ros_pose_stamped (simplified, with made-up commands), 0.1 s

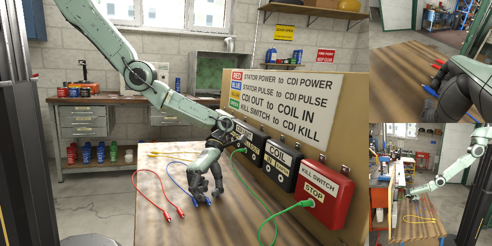R 539 -287 3, 8 -42 -90, -93 -35 8, 13, tips 22 33 128, 23 79 131, 8 52 89, -13 48 80. Base. Camera 337 -809 395, 21 94 -26, 98 -20 4
pose: {position: {x: 0.5385, y: -0.2869, z: 0.0026}, orientation: {x: 0.808, y: -0.547, z: 0.156, w: 0.156}}
gripper: {position: 0.0132}
thumb: {thumb_x: 0.0220, thumb_y: 0.0334, thumb_z: 0.1284}
index: {index_x: 0.0231, index_y: 0.0794, index_z: 0.1306}
middle: {middle_x: 0.0082, middle_y: 0.0520, middle_z: 0.0895}
ring: {ring_x: -0.0134, ring_y: 0.0483, ring_z: 0.0796}
base: {forward: 0.0000, left: 0.0000, turn_left: 0.000}

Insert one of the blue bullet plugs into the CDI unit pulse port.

pose: {position: {x: 0.5446, y: -0.2846, z: -0.0009}, orientation: {x: 0.806, y: -0.551, z: 0.172, w: 0.132}}
gripper: {position: 0.0136}
thumb: {thumb_x: 0.0221, thumb_y: 0.0329, thumb_z: 0.1284}
index: {index_x: 0.0229, index_y: 0.0792, index_z: 0.1305}
middle: {middle_x: 0.0082, middle_y: 0.0520, middle_z: 0.0896}
ring: {ring_x: -0.0133, ring_y: 0.0483, ring_z: 0.0790}
base: {forward: 0.0002, left: 0.0000, turn_left: 0.000}
